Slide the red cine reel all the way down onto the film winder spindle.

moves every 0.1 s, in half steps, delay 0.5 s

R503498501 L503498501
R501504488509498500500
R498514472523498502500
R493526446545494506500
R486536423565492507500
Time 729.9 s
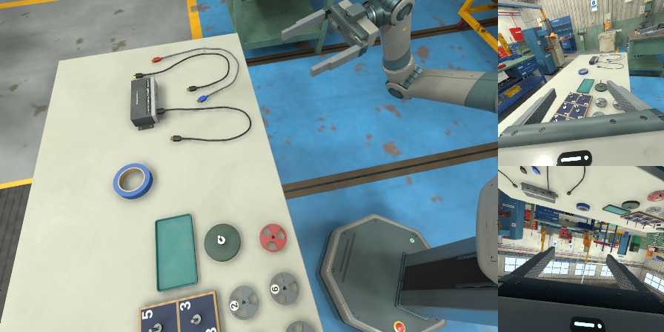C563 R526602378410516460541503409128e633661413 L502602190443528577581503558128e584655139

R482544400581486509500
R480550386594480507500
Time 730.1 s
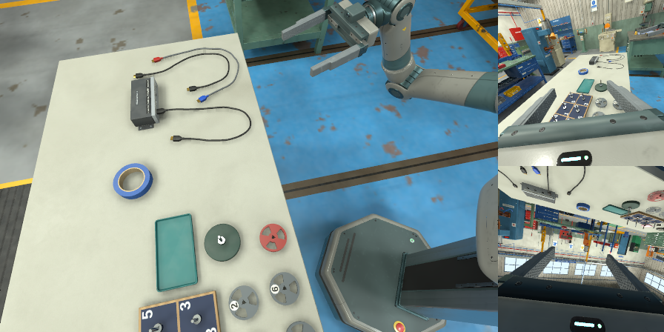C563 R526602378410516460541503409128e633661413 L502602190443528577581503558128e584655139

R480552377597474506500
R481552374601470504500
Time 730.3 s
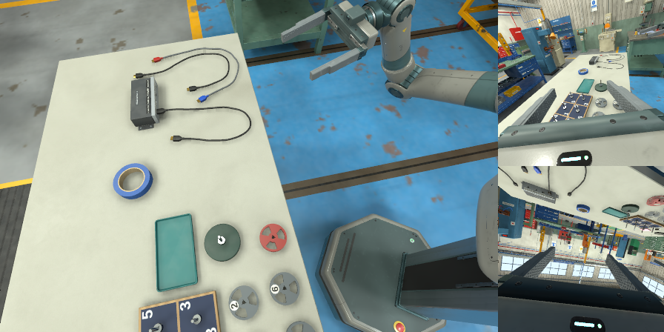C563 R525603376410519460542510410128e633661413 L502602190443528577581503558128e584655139

R481550372600466502500
R481548372600462502500
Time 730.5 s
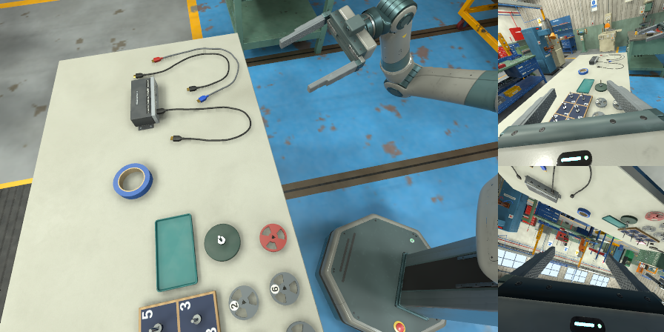C563 R524606370411524462544527414128e631659413 L502602190443528577581503558128e584655139

R480546371597458499500
R482546372596454497500e369416442
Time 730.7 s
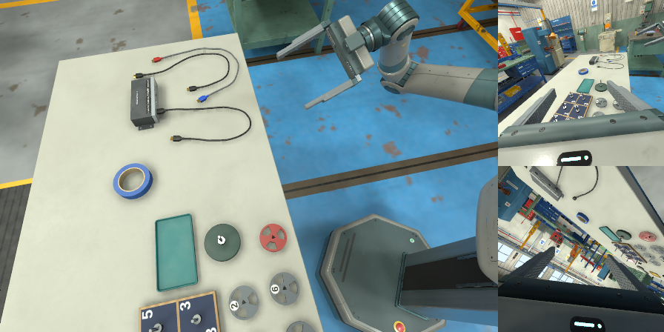C563 R522611360412532464547549427128e627656414 L502602190443528577581503558128e584655139

R482546372595450496500
R482548372592446495500
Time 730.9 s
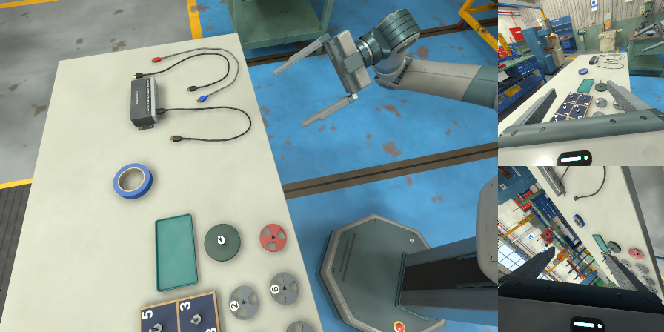C563 R520615350415541468552567447128e619651414 L502602190443528577581503558128e584655139

R483550373589442492500
R483552373587438488500
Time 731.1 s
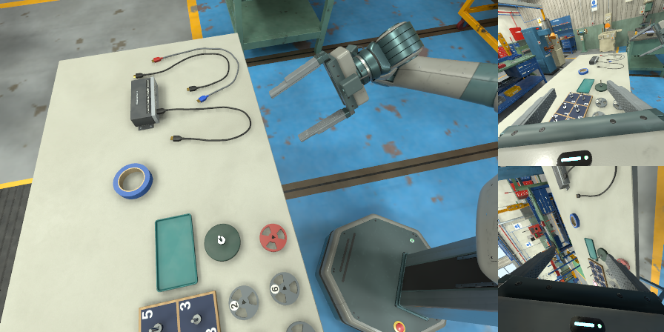C563 R518619340418549471556579473128e610645412 L502602190443528577581503558128e584655139

R485558377584436485500
R485566381581432485500
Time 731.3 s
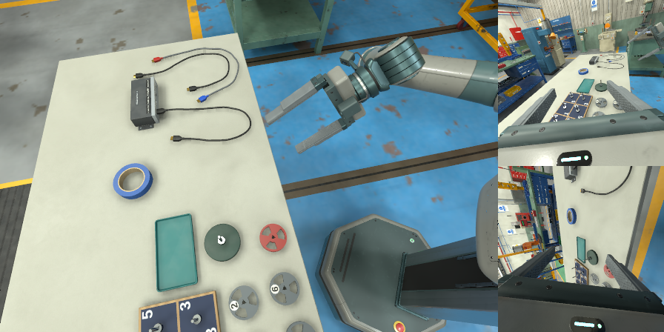C563 R516623329421557475558581502128e599638408 L502602190443528577581503558128e584655139

R487580391577430482500e426438389
R490594403575426481500
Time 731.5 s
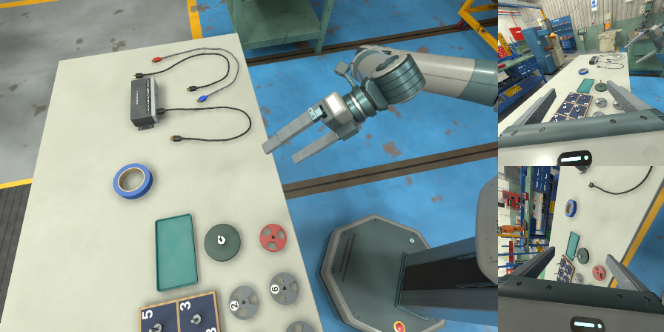C563 R514627319426564479557576531128e589631402 L502602190443528577581503558128e584655139

R493602424566430480500
R498602448553438482500
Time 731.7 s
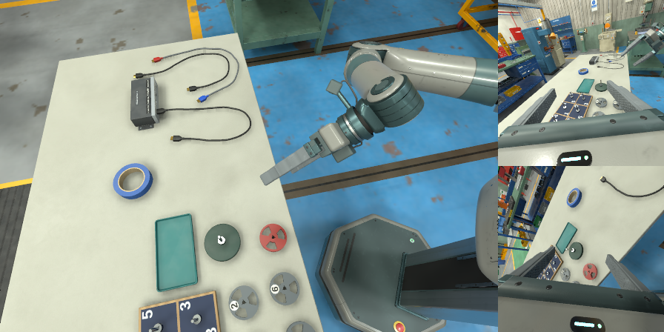C563 R512631308431571484552564557128e580624395 L502602190443528577581503558128e584655139

R501590469540452486500
R503572483526466490500
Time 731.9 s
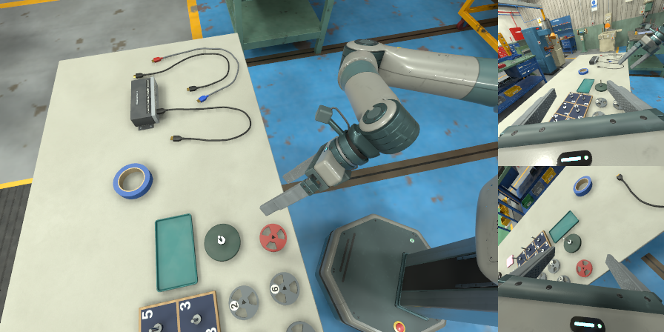C563 R511637299437577488541546579128e573616386 L502602190443528577581503558128e584655139

R504552494516478492500
R505532497
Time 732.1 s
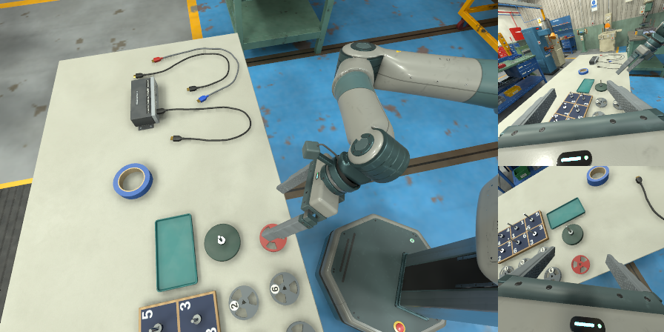C563 R510645291444583493526526593128e567612378 L502602190443528577581503558128e584655139

R504518500
R503508501
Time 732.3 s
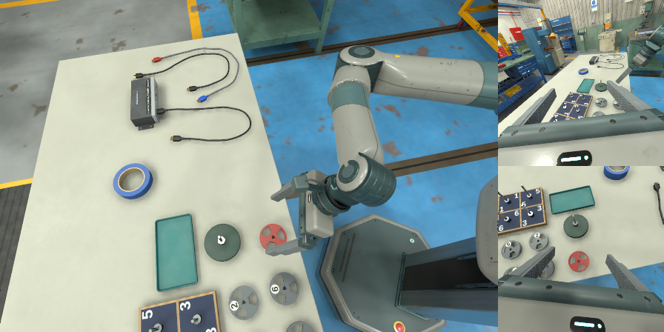C563 R509653287449586497511510599128e564610371 L502602190443528577581503558128e584655139

hold
hold
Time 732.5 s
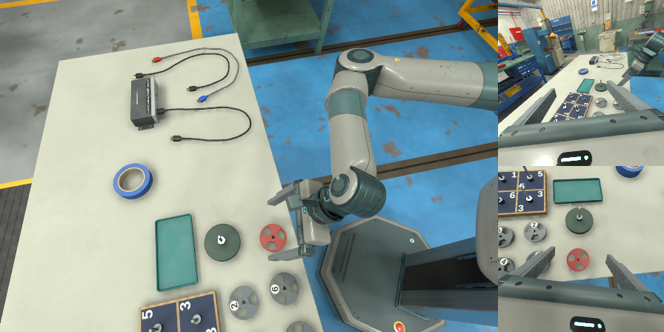C563 R509659285452588499501502600128e563610368 L502602190443528577581503558128e584655139

hold
hold
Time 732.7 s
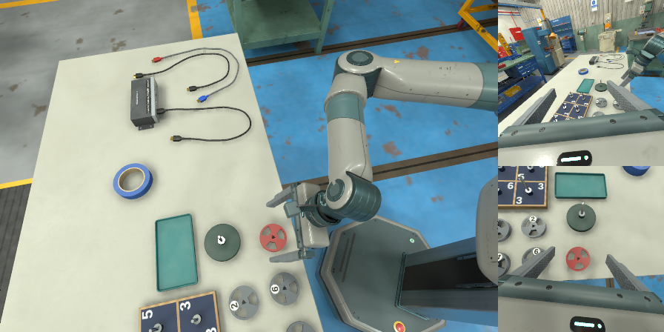C563 R509662285453588499498500600128e563611368 L502602190443528577581503558128e584655139

hold
hold
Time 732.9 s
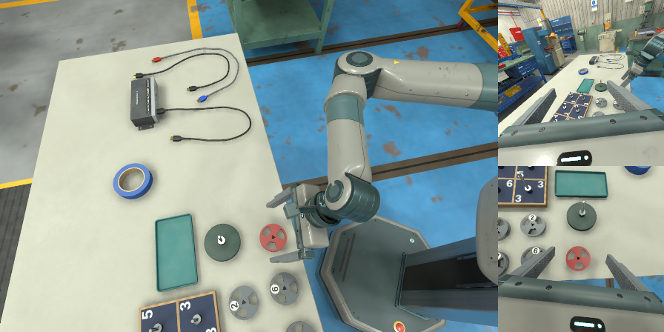C563 R509663285453588499498500600128e563611368 L502602190443528577581503558128e584655139

hold
R505496502
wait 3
R503500501501500502469
R504510498
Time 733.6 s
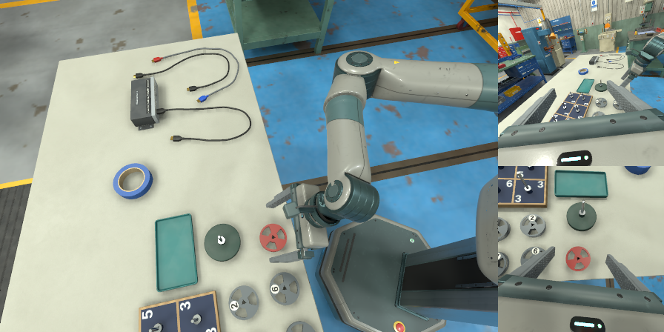C563 R509663285453588499498500600128e563611368 L502602190443528577581503558128e584655139

R505524496e501524493
R504540494
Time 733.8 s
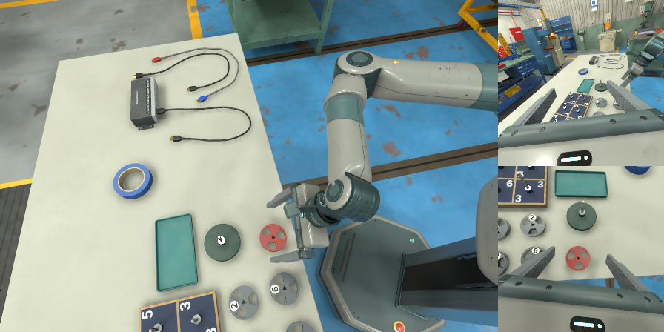C563 R509662285453588499498500600128e563611368 L502602190443528577581503558128e584655139

R502550495
R503550497
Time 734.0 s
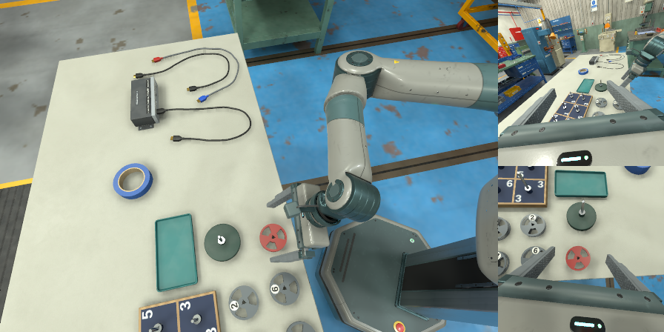C563 R510662285453588499498500600127e563611368 L502602190443528577581503558128e584655139

R502542499
R504528498
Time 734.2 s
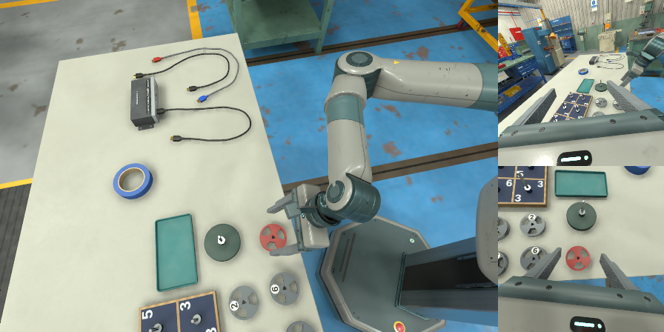C563 R510663285453588499498500600097e563611368 L502602190443528577581503558128e584655139

R503518501
hold
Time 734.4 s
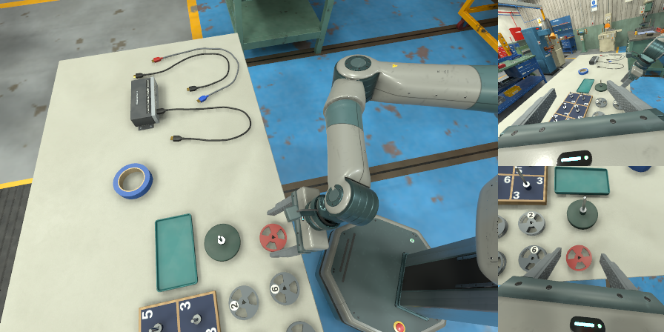C563 R510667285453588499498500600097e563614367 L502602190443528577581503558128e584655139

hold
hold
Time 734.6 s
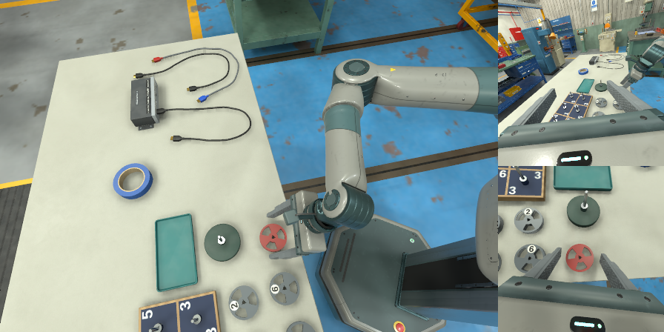C563 R510671284453588499498500600097e564616367 L502602190443528577581503558128e584655139

R503498501500500500461
hold
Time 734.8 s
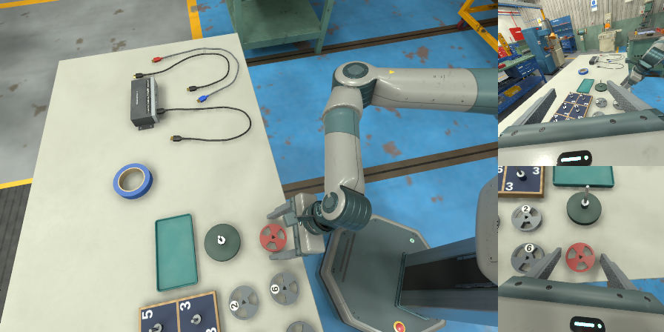C563 R510674284453588499498500600097e564618367 L502602190443528577581503558128e584655139

hold
hold
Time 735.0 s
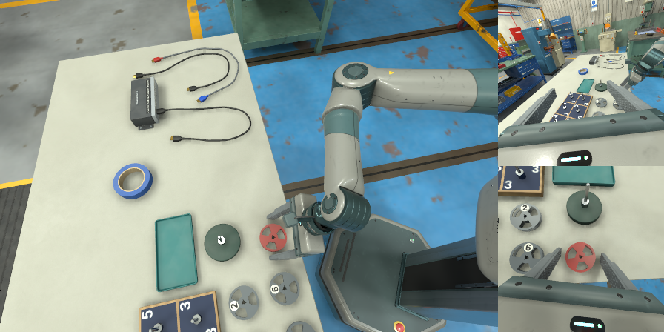C563 R510674284453588499498500600097e564619367 L502602190443528577581503558128e584655139

hold
hold
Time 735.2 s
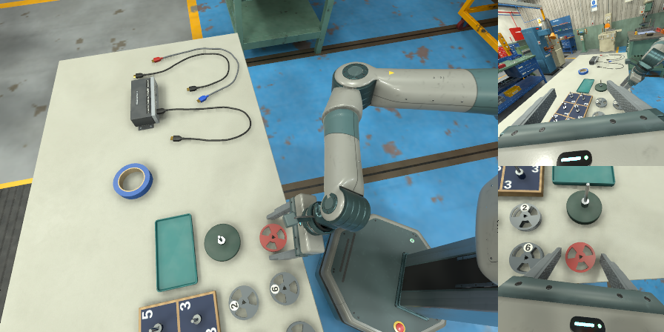C563 R510674284453588499498500600097e564619367 L502602190443528577581503558128e584655139

R502484499
R500464500500498500500
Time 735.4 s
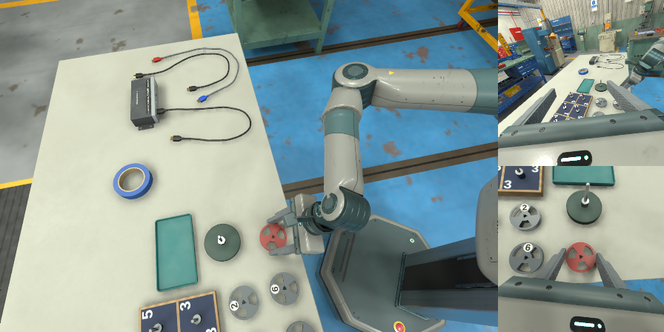C563 R510674284453588499498500600074e564619367 L502602190443528577581503558128e584655139

R495436498500492500500
R486410498500484500500
R470392496500474500500e494436511
R452382496498466501500e494434507
